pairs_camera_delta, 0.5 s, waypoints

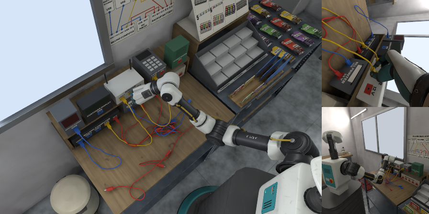R -126 -51 1143, -50 -11 86, -73 59 -35, 2, tips 17 35 125, 16 59 126, 6 45 63, -10 43 56, -22 42 51. Base. Camera 1967, 5 -50 -86

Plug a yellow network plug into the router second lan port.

position x=-4 y=-6 z=+4 rotation rx=-0.6 ry=+0.1 rz=-0.7 grip=-2 thumb thumb_x=+1 thumb_y=+23 thumb_z=-9 index index_x=+5 index_y=-23 index_z=-10 middle middle_x=+0 middle_y=+0 middle_z=+1 ring ring_x=+0 ring_y=+0 ring_z=+0 little little_x=+1 little_y=-1 little_z=+1 | base forward=+0 left=+0 turn_left=+0.0
